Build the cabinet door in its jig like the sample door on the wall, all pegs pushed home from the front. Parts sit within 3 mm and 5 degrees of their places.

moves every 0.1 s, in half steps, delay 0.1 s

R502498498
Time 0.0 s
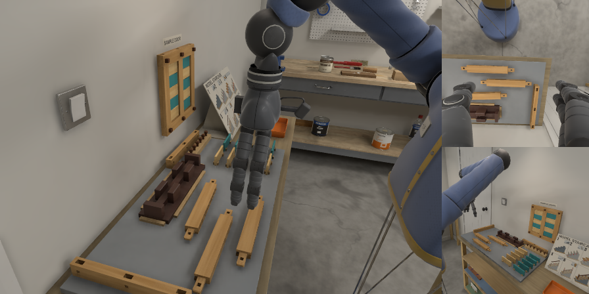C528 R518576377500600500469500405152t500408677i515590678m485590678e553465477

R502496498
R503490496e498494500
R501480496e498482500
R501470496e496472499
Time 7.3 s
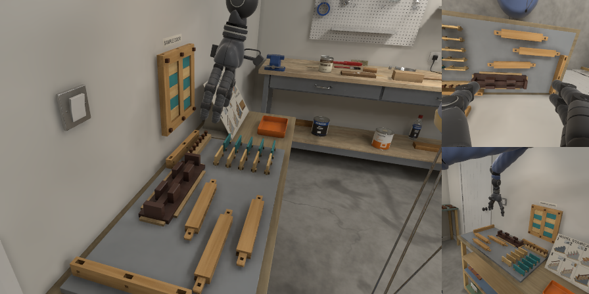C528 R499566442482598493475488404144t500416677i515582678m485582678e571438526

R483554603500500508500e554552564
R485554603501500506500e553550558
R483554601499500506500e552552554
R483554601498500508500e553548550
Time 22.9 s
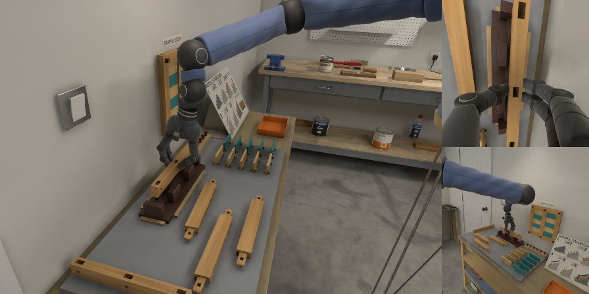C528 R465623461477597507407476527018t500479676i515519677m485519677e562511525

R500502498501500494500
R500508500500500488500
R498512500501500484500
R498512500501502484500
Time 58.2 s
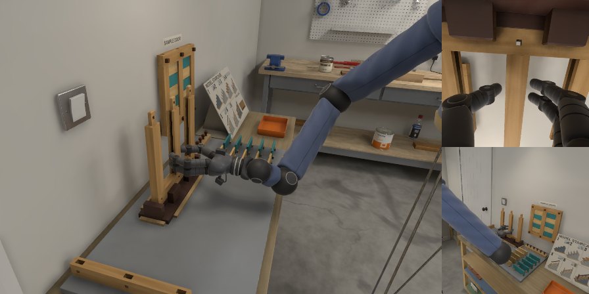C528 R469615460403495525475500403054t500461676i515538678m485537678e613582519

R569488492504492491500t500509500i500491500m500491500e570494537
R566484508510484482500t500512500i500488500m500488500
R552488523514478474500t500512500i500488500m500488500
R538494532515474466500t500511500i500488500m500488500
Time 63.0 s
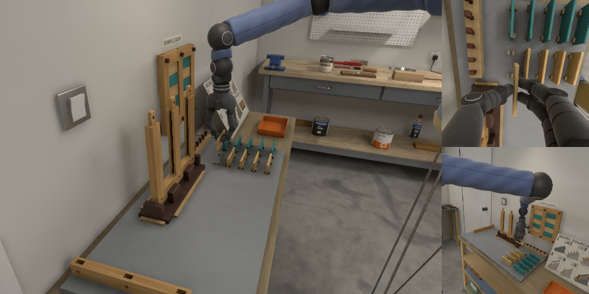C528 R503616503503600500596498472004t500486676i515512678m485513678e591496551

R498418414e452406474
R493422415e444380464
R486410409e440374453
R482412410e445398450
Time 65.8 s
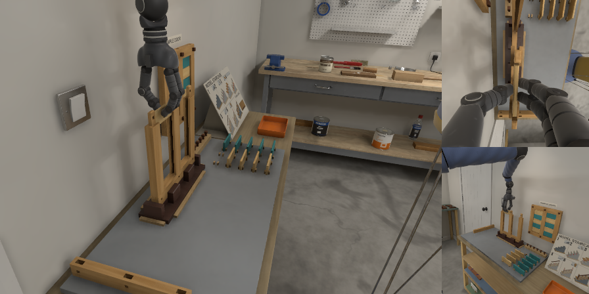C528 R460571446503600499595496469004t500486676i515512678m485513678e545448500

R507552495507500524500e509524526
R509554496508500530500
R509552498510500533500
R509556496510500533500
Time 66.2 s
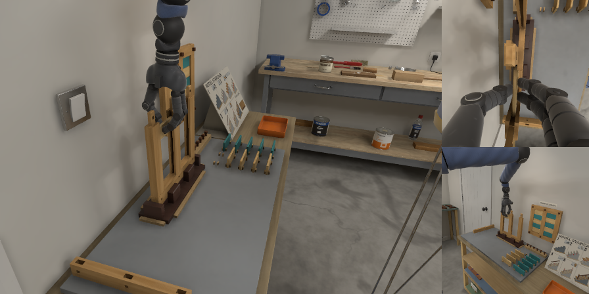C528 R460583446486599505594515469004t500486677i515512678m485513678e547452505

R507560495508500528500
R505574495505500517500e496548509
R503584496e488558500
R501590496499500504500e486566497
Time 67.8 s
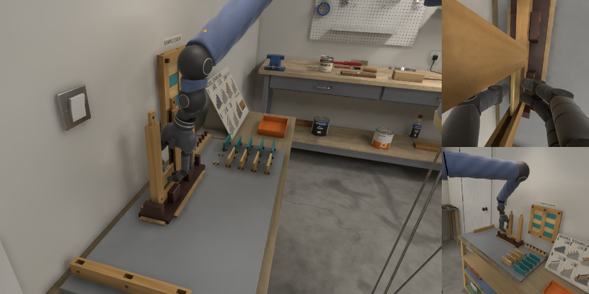C528 R461622446469595509590532470020t500477677i515520678m485520677e544479506

R501486496
R502474498
R505458497
R514448493e505464503
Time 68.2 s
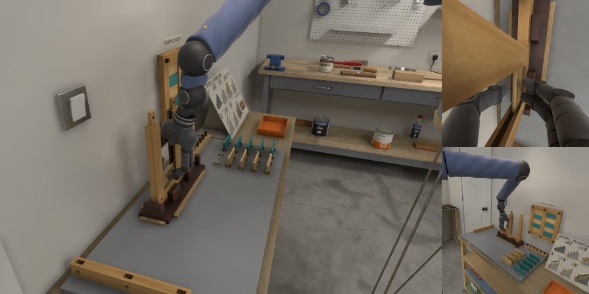C528 R461619446469595510590532471022t500477676i515521678m485521678e544477507

R535450487500500498500e509466508
R559462482501500496500e513474515
R582482480498500489500e514490519
R593496487495500485500m500499500e517498524
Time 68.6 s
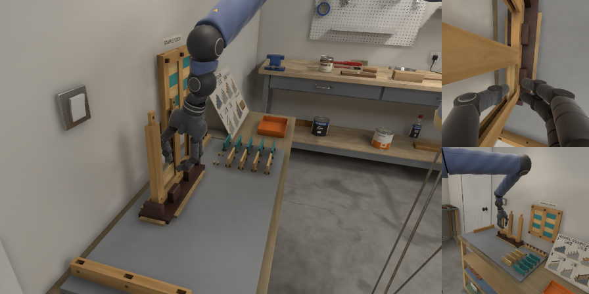C528 R470610443471595509590531471022t500477676i515521678m485521678e547469509

R587506516495500483500t500503499i500498499m500497499e529502539
R573510552495500485500t500503500i500498500m500498500e542502554
R562510583497500487500t500502499m500498499
R552508603498498489500t500504499i500496499m500496499
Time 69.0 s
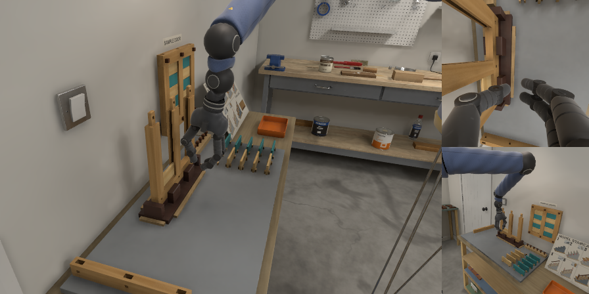C528 R488612449481598506593520470018t500479676i515520678m485519678e553468517

R546510612498498489500t500501500i500499500m500499500
R542510613498500491500t500503499i500498499m500497499e570504568
R540512613498500491500t500498501i500501501m500501501e569500561
R536512614498500491500m500502501e573516562
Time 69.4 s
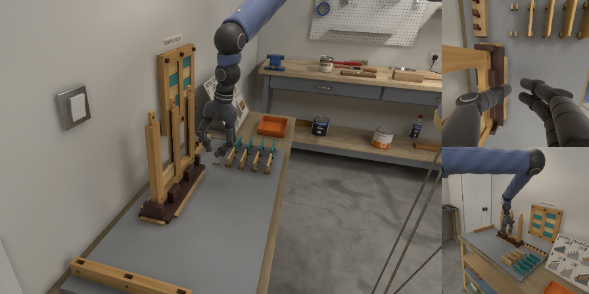C528 R498614474488599504595513470013t500482675i515518677m485517677e568468533

R534516613499500494500m500502501e585560571
R532516613499500494500e588568567
R529518616499500494500
R521516615499498494500
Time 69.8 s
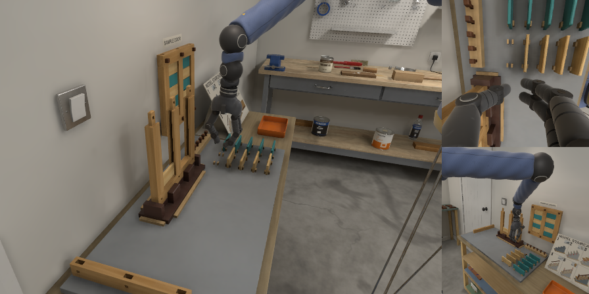C528 R505618499493600502595507470017t500480676i515519678m485519678e586476548

R518516610499498494500e544522525
R517520612500500492500e542536525
R515522615500500492500
R513526613499500494500
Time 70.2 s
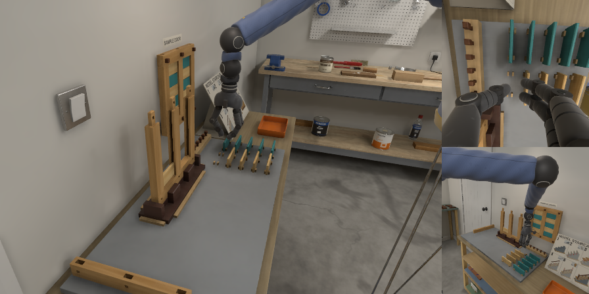C528 R509623525499600500596501471017t500480676i515519678m485519678e598481555

R508526598499500496500
R506528579501500496500
R503522546
R502516519502500498500
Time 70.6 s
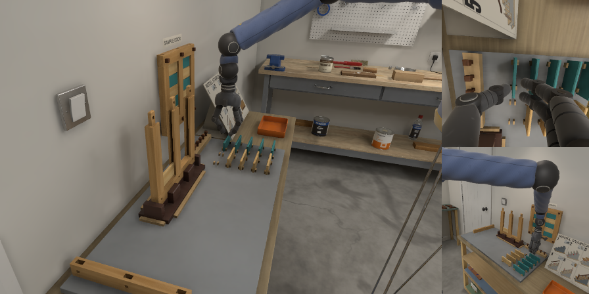C528 R511629543503600499596497471017t500480676i515519678m485519678e601486556

R504508503
hold
hold
hold
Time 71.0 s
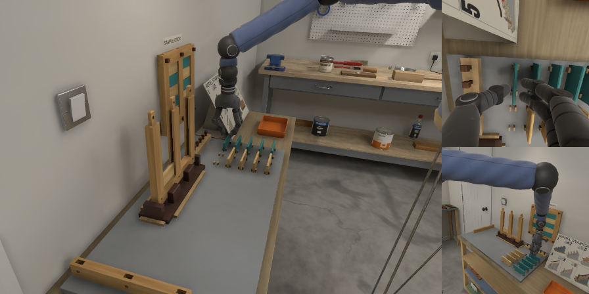C528 R511632546503600499596497471017t500480676i515519678m485519678e600487556

R500496498
hold
hold
R501494496
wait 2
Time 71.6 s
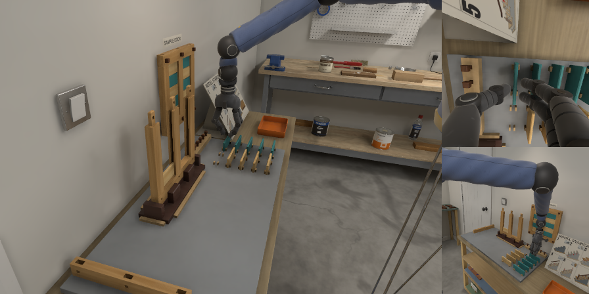C528 R511632546503600499596497471017t500480676i515519678m485519678e600487556

R500498498
R500506498
R502514498
R503524496
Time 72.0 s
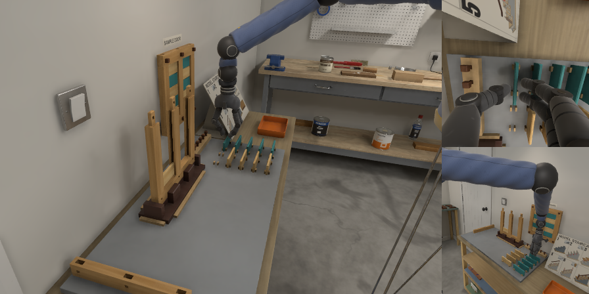C528 R510632546503600499596497471017t500480676i515519678m485519678e600488555

R503532496t500503500i500495500m500495500
R503530496t500504500e486516491
R500520498i500494500m500494500
R500508498t500504501i500494500m500494500
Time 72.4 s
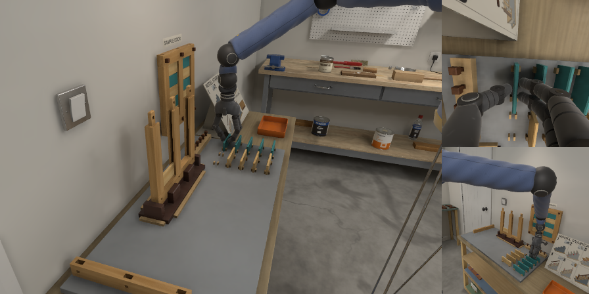C528 R511640546504600499596496471010t500482676i515515678m485515678e598491554

Rt500504501i500494500m500494500
Rt500499500i500494500m500499500
Rt500503499i500498499m500498499
Rt500506497i500497498m500496498
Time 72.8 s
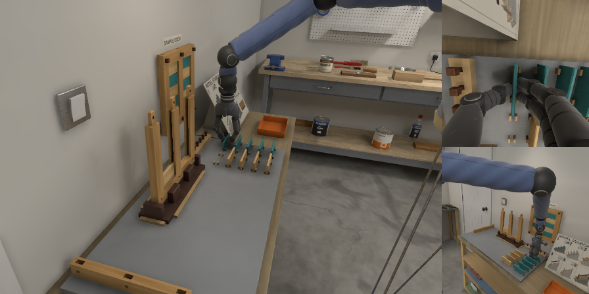C528 R511640546503600499596497471006t500483677i515511679m485512679e597491554

Rt500510496i500496497m500494497
R500490498i500495497
R501478496i500494498m500493498
R501460494
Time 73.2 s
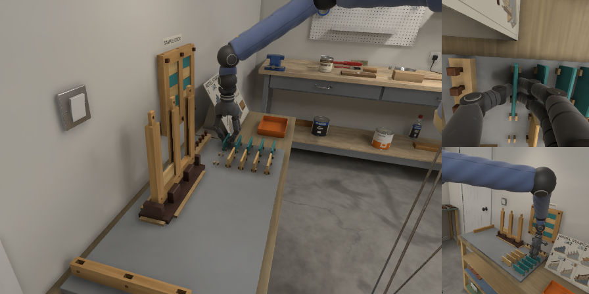C528 R511640546503600499596497471004t500485676i515511678m485511678e597491554

R504440491
R506424479
R507416457
R511416437
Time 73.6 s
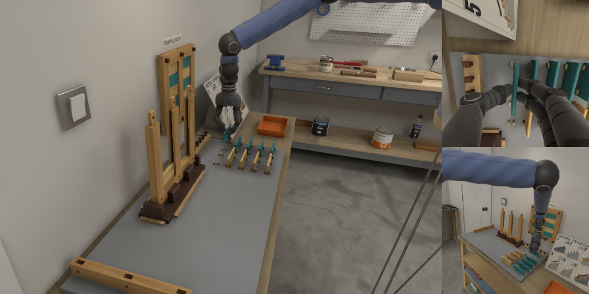C528 R511627543503600500596497471003t500485676i515511678m485511679e601485556

R512416425e504462501
R507416418e493460494
R502418415
R496420413
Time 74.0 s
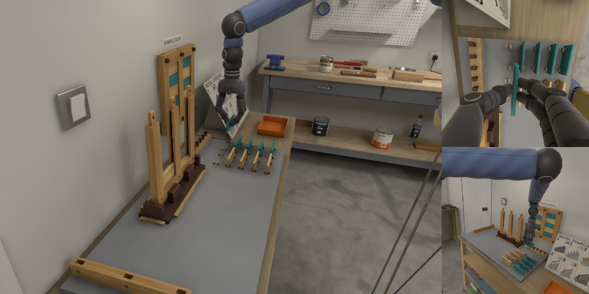C528 R513609527502600500596498471003t500485676i515511678m485511679e604476557

R491420414
R483420413
R477422414e458464475
R469420414e451460469
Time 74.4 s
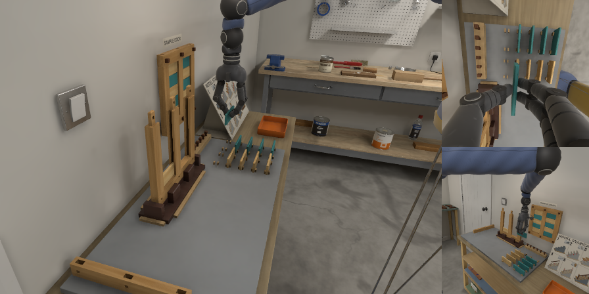C528 R510592509503600500596498471003t500485676i515511678m485511679e600469555

R463424415e446462464
R454426417e443464460
R448430418e437454450
R443432423498500500500e433434437
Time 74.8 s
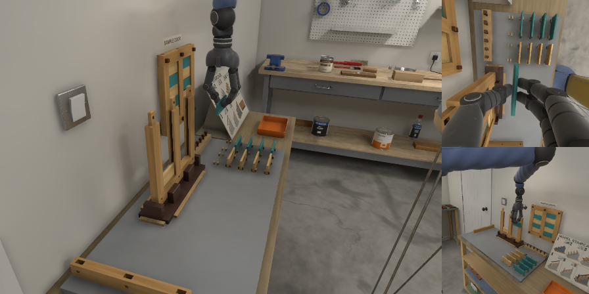C528 R501576491503600500596497471003t500485676i515511678m485511679e588460547

R436436427e434420427
R431444437e437440430
R433454449e443468439
R443468468
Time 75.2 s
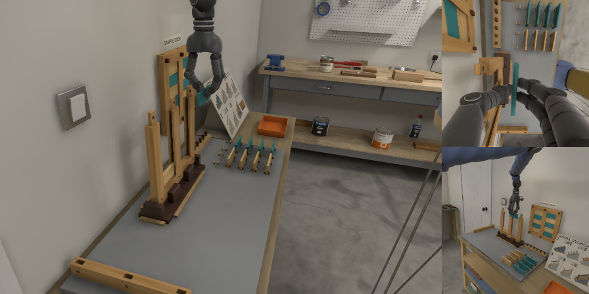C528 R489565478503600499596497471003t500485676i515511678m485511679e574444532

R459480483
R477490493
hold
hold
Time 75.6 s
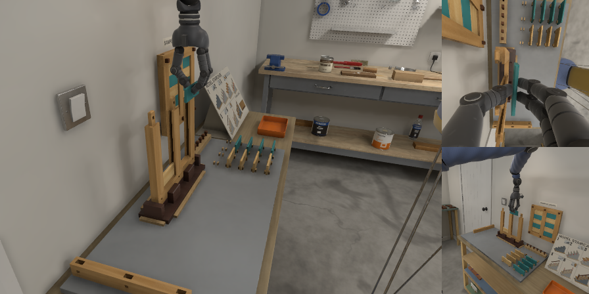C528 R479560474503600499596496471003t500485676i515511678m485511679e567442525

hold
hold
hold
hold
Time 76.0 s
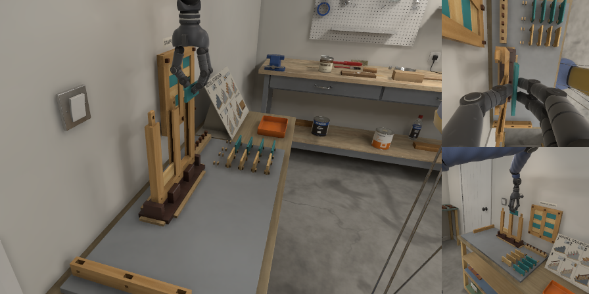C528 R479560474503600499596497471003t500485676i515511678m485511679e567442525

R502500498
hold
hold
R503496496
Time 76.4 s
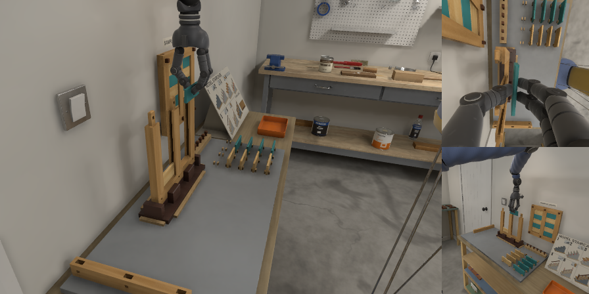C528 R479561474503600499596497471003t500485676i515511678m485511679e567442525

hold
R500496498
R487498501
R474500505500498498500
R461504508
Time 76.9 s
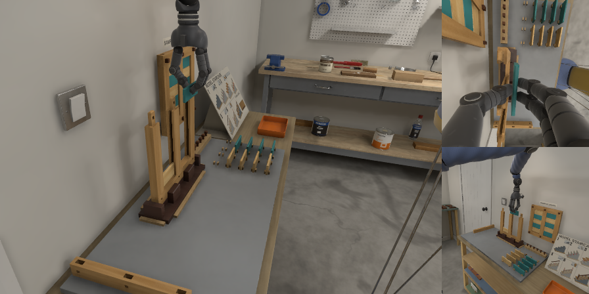C528 R477561475503600499596497471003t500485676i515511678m485511679e567443525

R457508509498498498500
R472520506
R492530500
R504540499
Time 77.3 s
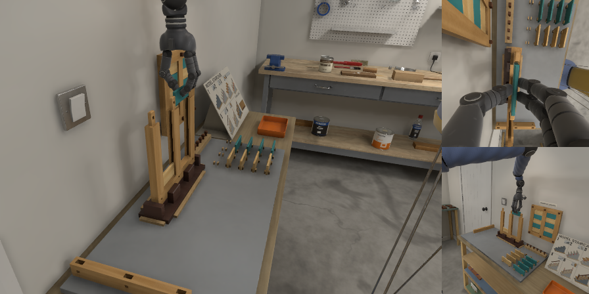C528 R470564477505600498596494472003t500485676i515511678m485511679e561445520

R505546497501500504500e491528502
R505552497505500513500
R505554495507500524500i500493497m500493496
R509554496510500531500
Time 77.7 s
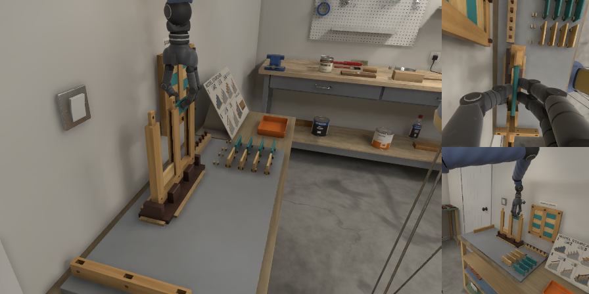C528 R470576477499600500596501473003t500485676i515511678m485511679e561450522

R509550496509500535500
R508554493508500532500
R507562495506500528500e519542528
R505574497506500520500e501548513
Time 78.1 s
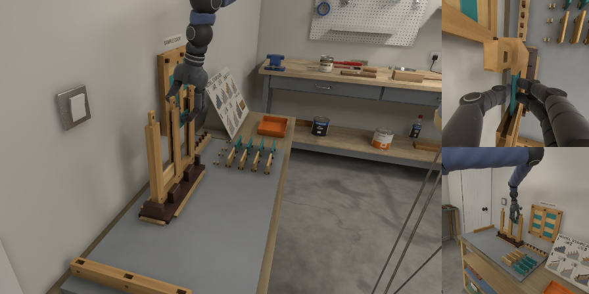C528 R470588477477597507593524474004t500484677i515510678m485510677e567457530

R503584496i500495499m500495499e491558504
R503590496e486564499
R502590498500500502500e486562497
R502584498e487558495
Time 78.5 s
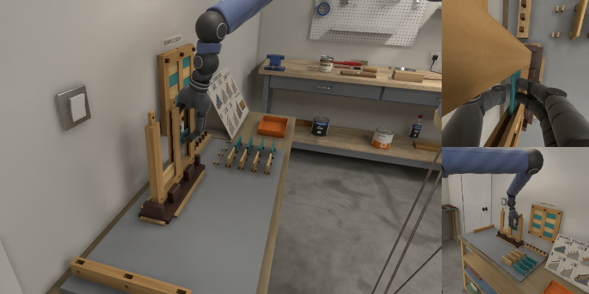C528 R471607477471595509592530474004t500483677i515511678m485510678e565468531

R502570498t500507497i500496498m500496498e491550496
R502546498t500502499i500499499m500499499
R503526496t500499500i500501500m500501500
Rt500498500i500502500m500502500
